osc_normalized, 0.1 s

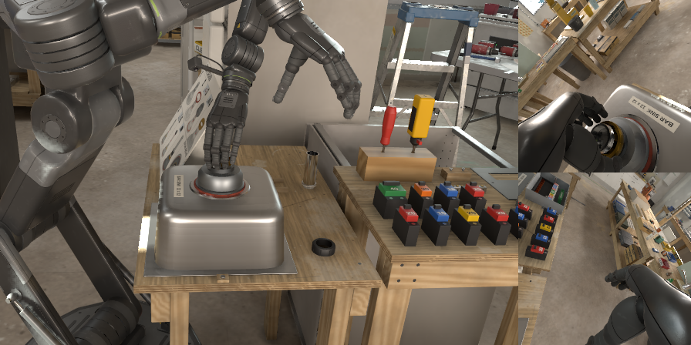R 528 -189 390, -1 0 -100, 100 0 -1, 96, tips 15 -12 123, 21 106 124, 4 106 125, -13 107 122, -28 104 102. L 310 -34 198, 0 -1 -100, -9 100 -1, 63, tips 15 -7 124, 21 -86 125, 4 -86 126, -13 -86 121, -28 -88 109. Base. Camera 675 -995 623, -25 88 -41, 95 30 7

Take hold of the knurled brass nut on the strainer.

[0.003, 0.007, 0.000, 0.000, 0.000, 0.000, -1.00, 0.000, 0.000, 0.000, 0.000, 0.000, 0.000, 0.000, 0.000, 0.000, 0.000, 0.000, 0.000, 0.000, 0.000, 0.000, 0.000, 0.005, -0.001, -0.003, -0.005, 0.078, -0.32, 0.000, 0.000, 0.000, 0.000, 0.000, 0.000, 0.000, 0.000, 0.000, 0.000, 0.000, 0.000, 0.000, 0.000, 0.000, 0.000, 0.000, 0.000]
